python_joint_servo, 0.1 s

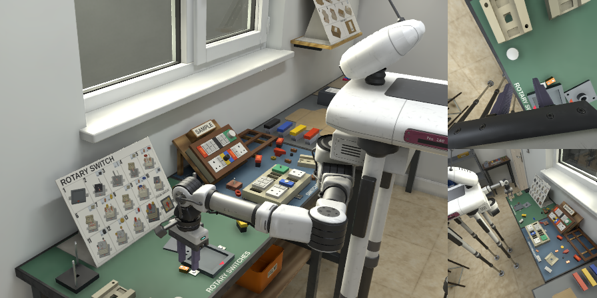R joints -108 96 88 109 83 90 103, 521 380 116, 0 -1 -100, 97 -24 0, 42. Torso joints 664. Base. Camera -72 1303 971, 43 -80 -42, -88 -48 3
arm.servo_j([-1.890, 1.675, 1.534, 1.900, 1.454, 1.574, 1.797])
arm.gripper.move(0.042)
torso.move(0.664)
base.move(0.000, 0.000, 0.000)

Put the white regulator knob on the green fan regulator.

arm.servo_j([-1.882, 1.656, 1.563, 1.804, 1.486, 1.560, 1.896])
